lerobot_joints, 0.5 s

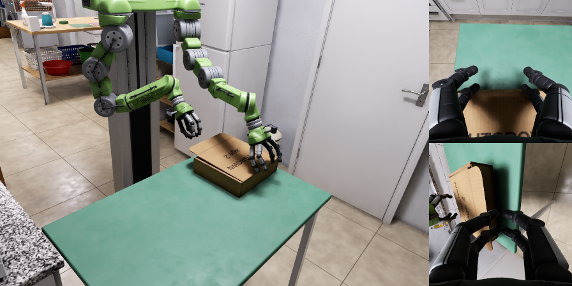R joints -46 -36 33 120 118 101 8, 411 -45 92, 70 0 -71, -71 1 -70, 5, tips 18 -11 147, 18 11 147, -18 10 147, -18 -10 146. L joints -20 46 20 31 9 -75 133, 784 -6 102, 57 0 -82, -1 -100 0, 79, tips 19 48 147, 18 -48 147, -18 -48 147, -18 48 147. Torso joints 743. Base. Camera 1304 -947 747, -57 67 -48, 73 68 7
{"right_j1.pos": -45.5, "right_j2.pos": -35.6, "right_j3.pos": 32.8, "right_j4.pos": 120.4, "right_j5.pos": 118.1, "right_j6.pos": 101.2, "right_j7.pos": 8.5, "right_grip.pos": 4, "right_thumb_x.pos": 18.5, "right_thumb_y.pos": -10.8, "right_thumb_z.pos": 146.6, "right_index_x.pos": 18.4, "right_index_y.pos": 10.6, "right_index_z.pos": 146.7, "right_middle_x.pos": -18.4, "right_middle_y.pos": 10.5, "right_middle_z.pos": 146.8, "right_ring_x.pos": -18.4, "right_ring_y.pos": -10.4, "right_ring_z.pos": 146.4, "left_j1.pos": -19.9, "left_j2.pos": 45.7, "left_j3.pos": 19.7, "left_j4.pos": 30.5, "left_j5.pos": 8.5, "left_j6.pos": -74.8, "left_j7.pos": 132.8, "left_grip.pos": 63, "left_thumb_x.pos": 18.6, "left_thumb_y.pos": 47.8, "left_thumb_z.pos": 146.7, "left_index_x.pos": 18.4, "left_index_y.pos": -47.6, "left_index_z.pos": 146.6, "left_middle_x.pos": -18.4, "left_middle_y.pos": -47.6, "left_middle_z.pos": 146.5, "left_ring_x.pos": -18.4, "left_ring_y.pos": 48.2, "left_ring_z.pos": 147.0, "t1.pos": 742.7, "forward.pos": 0.0, "left.pos": 0.0, "turn_left.pos": 0.0}

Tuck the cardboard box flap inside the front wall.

{"right_j1.pos": -45.5, "right_j2.pos": -35.6, "right_j3.pos": 32.8, "right_j4.pos": 120.4, "right_j5.pos": 118.1, "right_j6.pos": 101.2, "right_j7.pos": 8.5, "right_grip.pos": 5, "right_thumb_x.pos": 18.5, "right_thumb_y.pos": -10.9, "right_thumb_z.pos": 146.6, "right_index_x.pos": 18.4, "right_index_y.pos": 11.1, "right_index_z.pos": 147.0, "right_middle_x.pos": -18.4, "right_middle_y.pos": 10.9, "right_middle_z.pos": 146.6, "right_ring_x.pos": -18.4, "right_ring_y.pos": -10.3, "right_ring_z.pos": 146.4, "left_j1.pos": -19.8, "left_j2.pos": 57.1, "left_j3.pos": 8.4, "left_j4.pos": 22.8, "left_j5.pos": 4.1, "left_j6.pos": -65.1, "left_j7.pos": 131.6, "left_grip.pos": 63, "left_thumb_x.pos": 18.6, "left_thumb_y.pos": 47.9, "left_thumb_z.pos": 146.7, "left_index_x.pos": 18.4, "left_index_y.pos": -48.0, "left_index_z.pos": 146.6, "left_middle_x.pos": -18.4, "left_middle_y.pos": -47.3, "left_middle_z.pos": 146.5, "left_ring_x.pos": -18.4, "left_ring_y.pos": 48.3, "left_ring_z.pos": 146.9, "t1.pos": 742.7, "forward.pos": -0.2, "left.pos": 0.0, "turn_left.pos": 0.0}
